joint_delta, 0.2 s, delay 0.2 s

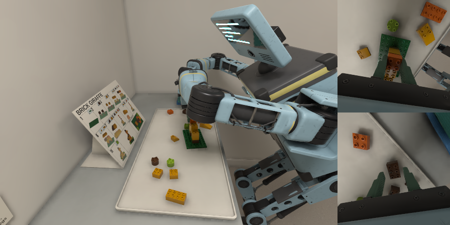R joints 140 58 -106 113 -83 85 -96, 482 -294 62, 0 -1 -100, -52 -86 0, 44. L joints 136 9 -94 98 104 -86 9, 438 -34 99, -2 0 -100, -98 -18 2, 30. Torso joints 312. Base. Camera 441 766 531, 13 -89 -44, -99 -12 -5

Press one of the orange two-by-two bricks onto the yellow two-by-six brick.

L498501499502498502501490 B500500500
